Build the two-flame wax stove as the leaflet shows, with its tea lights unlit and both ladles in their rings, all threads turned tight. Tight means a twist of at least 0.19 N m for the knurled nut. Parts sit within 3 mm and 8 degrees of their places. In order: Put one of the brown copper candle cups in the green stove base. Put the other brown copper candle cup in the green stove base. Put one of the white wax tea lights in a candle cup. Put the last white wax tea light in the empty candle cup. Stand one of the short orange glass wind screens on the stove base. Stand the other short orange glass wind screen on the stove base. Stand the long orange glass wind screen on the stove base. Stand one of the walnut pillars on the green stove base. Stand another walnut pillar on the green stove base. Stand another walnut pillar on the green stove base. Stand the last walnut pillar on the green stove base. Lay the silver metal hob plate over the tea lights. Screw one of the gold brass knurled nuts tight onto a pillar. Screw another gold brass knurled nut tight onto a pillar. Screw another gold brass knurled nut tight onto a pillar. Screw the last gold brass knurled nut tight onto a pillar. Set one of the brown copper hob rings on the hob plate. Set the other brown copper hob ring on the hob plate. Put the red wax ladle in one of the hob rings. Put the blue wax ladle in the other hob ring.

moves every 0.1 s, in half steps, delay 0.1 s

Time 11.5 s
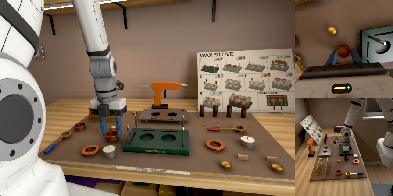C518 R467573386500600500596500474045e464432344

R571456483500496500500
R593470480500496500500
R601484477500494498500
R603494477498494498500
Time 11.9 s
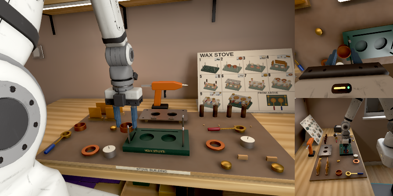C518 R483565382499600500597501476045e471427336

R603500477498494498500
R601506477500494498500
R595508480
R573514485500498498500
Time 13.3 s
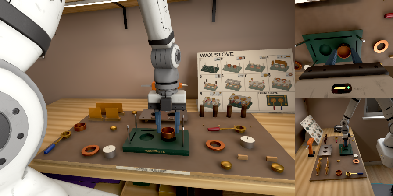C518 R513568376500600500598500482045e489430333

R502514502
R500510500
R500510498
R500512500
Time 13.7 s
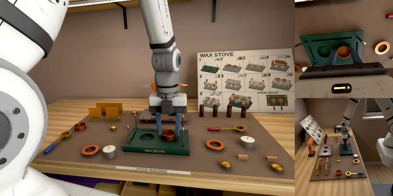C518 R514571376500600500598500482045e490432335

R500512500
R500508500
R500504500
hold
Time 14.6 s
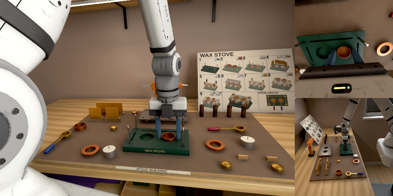C518 R514574376500600500598500482055e492433337

R498488500
R496466500
R482444507
R457430517
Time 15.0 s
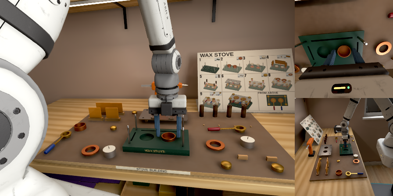C518 R514570376500600500598500482054e490431335

R432432527500500500508
R414448534
R404466538
R398478541
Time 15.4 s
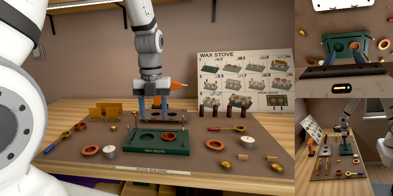C518 R497556382500600500598500482062e476424328

R396486541
R396492541
R396496541
R397500543
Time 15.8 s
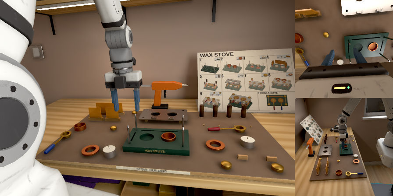C518 R475553391500600500598500482062e465424331

R397504543
R397508543
R399514543
R398520541
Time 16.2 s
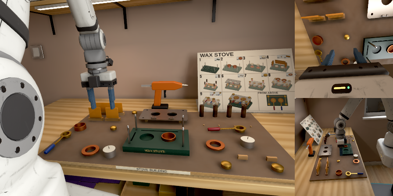C518 R452554400500600500598500482062e455428338

R402532539
R410548536
R434556528
R463554514
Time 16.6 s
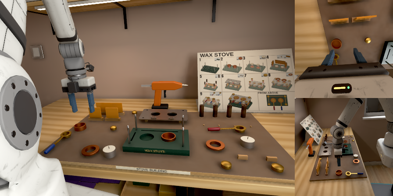C518 R432562408500600500598500482062e445436348

R486538505
R496516502
R500504500
hold
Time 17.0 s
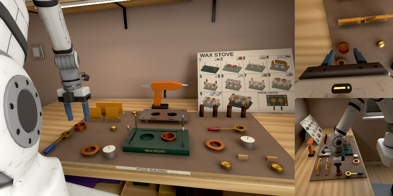C518 R429569410500600500598500482062e443440351

hold
hold
R500512500
R500526500
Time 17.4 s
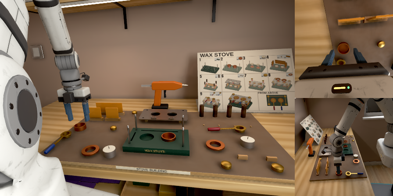C518 R429569409500600500598500482062e443440351

R500532500
R500528498500500502460
R500516498500500502460
R500506500500500500460
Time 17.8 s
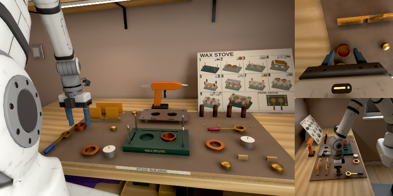C518 R429575409499600500598501482059e443443354

R500500500500500500460
R500500500500500500490
R500500500500500500490
R500500500500500500490
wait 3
R500480500
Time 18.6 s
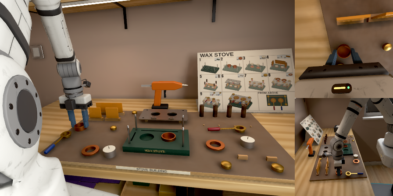C518 R429576409499600500598501482045e443443354

R504454498
R514426493
R527412486
R549414477
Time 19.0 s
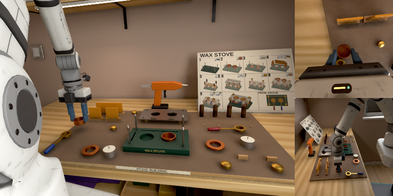C518 R430567409499600500598501482045e445438349

R568426469
R582444464
R589460458500500498500
R595476456
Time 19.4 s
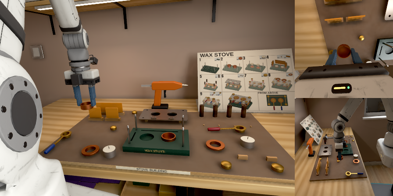C518 R446550401499600500598501482045e455425334

R597486455
R599496455
R599500455
R599500455
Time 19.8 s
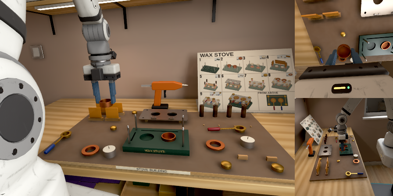C518 R465547393499600500598501482045e462422328

R597502455
R593518458
R586540462
R564568472
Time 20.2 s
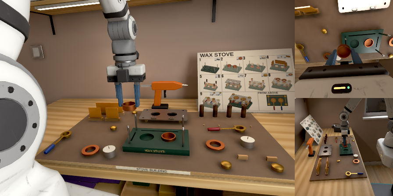C518 R486549383499600501598501482045e471421323

R541586483
R520578493
R506554498
R500528498
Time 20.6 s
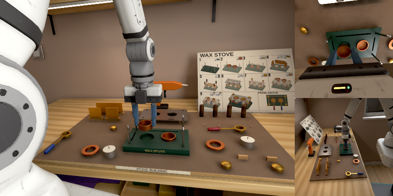C518 R496565379499600500598501482045e479427333

R498510500500500500500
hold
hold
hold
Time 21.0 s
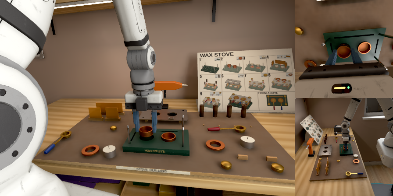C518 R496568379499600500598501482045e480429336

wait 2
R502506498
R502514496
R500514496
R500510498
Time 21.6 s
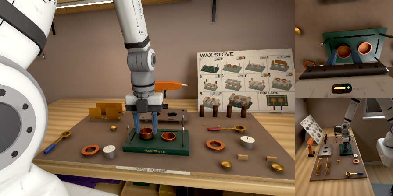C518 R496570379499600500598501482045e480430337

R500510500
R500512500
R500510500
R500508500
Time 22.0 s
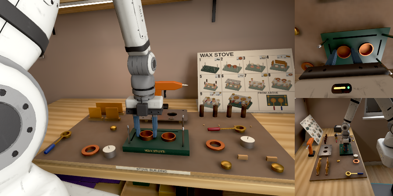C518 R496573379499600500598501482045e481431339

hold
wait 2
R500500500500500500510
R500500500500500500509
hold
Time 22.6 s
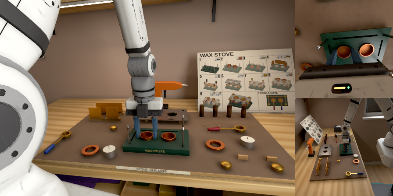C518 R496574379499600500598501482045e482432339

hold
R500496498
R500482498
R498464500
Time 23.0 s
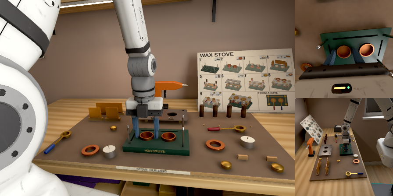C518 R496573379499600500598501482054e481432339

R496438498
R492420495
R477416487
R460428479
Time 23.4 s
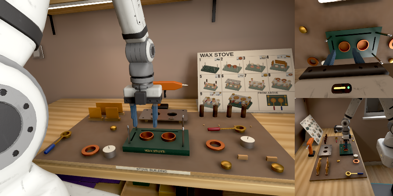C518 R495559378500600500598501482054e475422326

R440458468
R423488459
R417512455
R421526459
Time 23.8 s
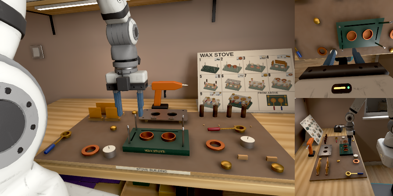C518 R481551370500600500598500482054e467417316

R438548468
R456566477
R477562487
R492544497
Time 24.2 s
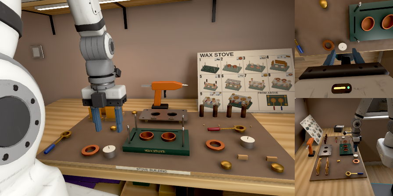C518 R469563364500600500598500482054e464421325

R498522498
hold
R500500500
hold
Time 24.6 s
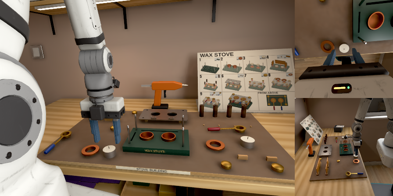C518 R468567363500600500598500482054e465422328

hold
R500514500
R502530498
R502534500
R500528500500500500480
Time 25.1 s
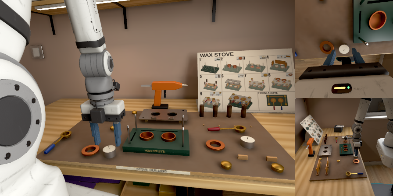C518 R468571363500600500598500482054e465425333

R500518498
hold
hold
hold
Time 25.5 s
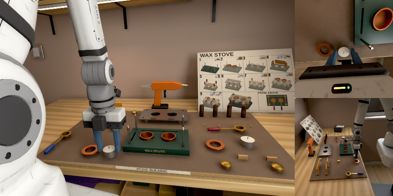C518 R468574363500600500598500482038e466427336

hold
hold
hold
R500480500
R500458500
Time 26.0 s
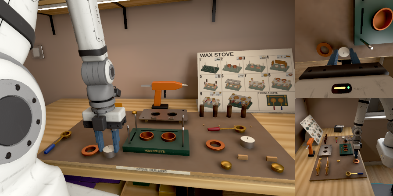C518 R468573363500600500598500482037e466426334

R502430500
R508412503
R523408513
R538418522
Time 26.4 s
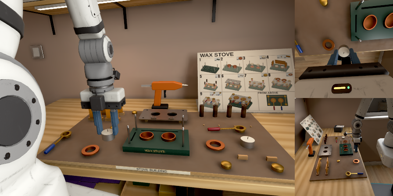C518 R470558364500600500598501482037e464419321

R560450534
R581484545
R592504550
R585514548
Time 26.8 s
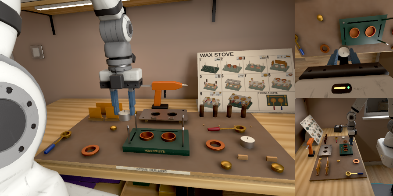C518 R486549374499600500598501482037e470418317

R562544534
R537574520
R517572511
R504550504
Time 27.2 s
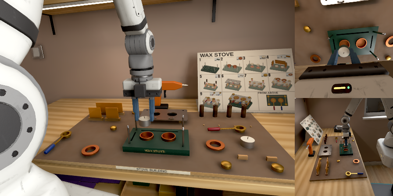C518 R496562379499600500598501482037e478425331

R500526498
hold
hold
R500500500
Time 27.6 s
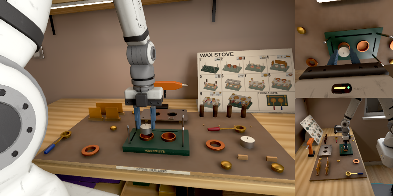C518 R496565379499600500598501482037e479427333

hold
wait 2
R500506500
R500512498
R500514498498500500500
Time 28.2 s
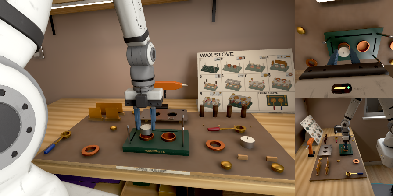C518 R496567379499600500598501482037e480428334

R500512498
R500512500
R500514500
R500516500
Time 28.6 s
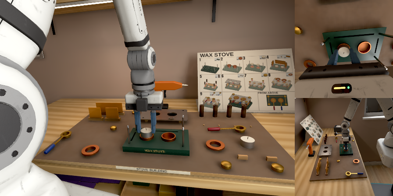C518 R496569379499600499598500482037e480429336

R498514500
R498508500
R500502500
hold
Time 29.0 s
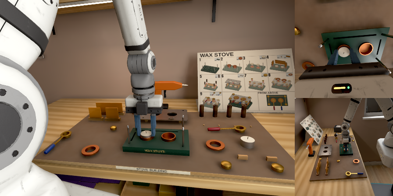C518 R496572379499600499598500482037e481431338

hold
R500500500500500500510
hold
hold
hold
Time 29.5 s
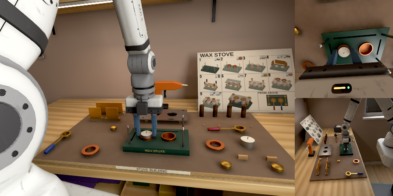C518 R496572379499600499598501482047e481431338

R500490500
R502472500
R520462497500500500507
R549462491
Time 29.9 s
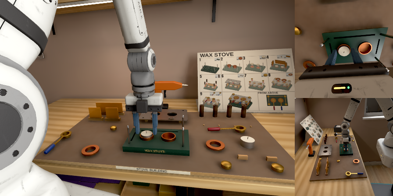C518 R497568379499600499598500482047e480428334

R577472487
R591488486
R597498486
R599500485
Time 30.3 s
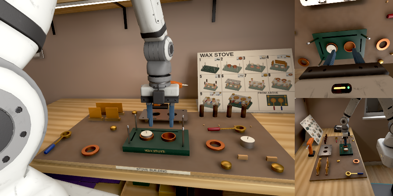C518 R511563377499600499598501482054e486428331

R599500483
R599500483
R599500483
R599500485
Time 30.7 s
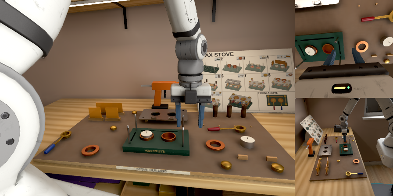C518 R533563373499600499598501482054e497431329

R599500483
R599500485
R597500486
R595500486
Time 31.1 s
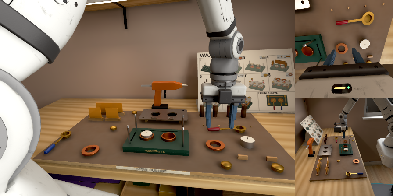C518 R557563370499600499598501482054e511438327

R579508487
R551520491
R524520496
hold
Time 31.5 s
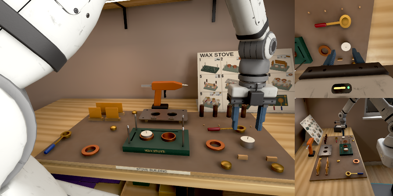C518 R571565368499600499598501482054e518443327

R500502500
hold
hold
hold
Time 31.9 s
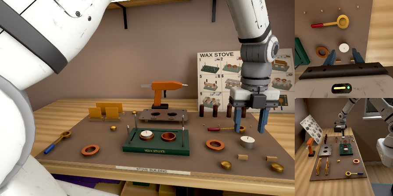C518 R572567368499600500598501482054e519444327

hold
R500514500502500500500
R502532502
R502536502
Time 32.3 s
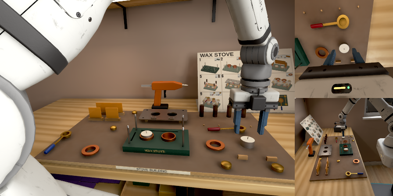C518 R572569368499600500598501482054e519444327

R500530500500500500480
R498518500
R500508500
hold
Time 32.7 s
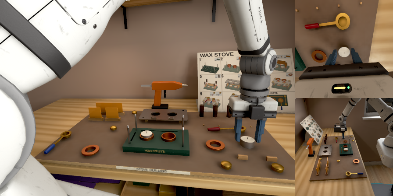C518 R572575368499600500598501482038e522448329

hold
hold
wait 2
R496480500
R488460501
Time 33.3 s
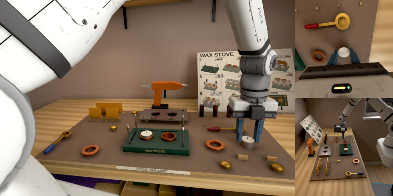C518 R572574368499600500598501482037e522448329

R460450505
R430450509
R411462512
R401478515
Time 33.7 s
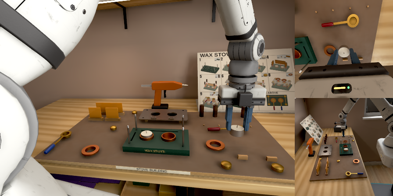C518 R562564369500600500598501482037e514440327

R399490515
R399496515
R397498515
R397500515
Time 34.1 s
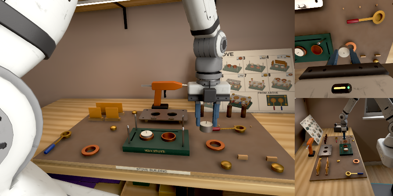C518 R537562373500600500598500482037e499431328

R399506513
R405510512
R429512511
R454514507
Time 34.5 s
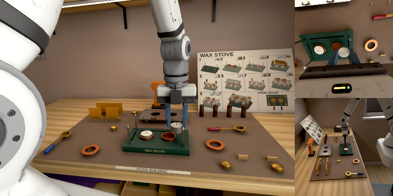C518 R517564375500600500598500482037e489428330

R478512503
R492504501
hold
hold
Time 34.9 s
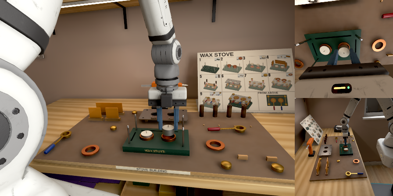C518 R514565375499600500598501482037e488429331

hold
hold
R500500500
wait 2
R500506500
R500512502
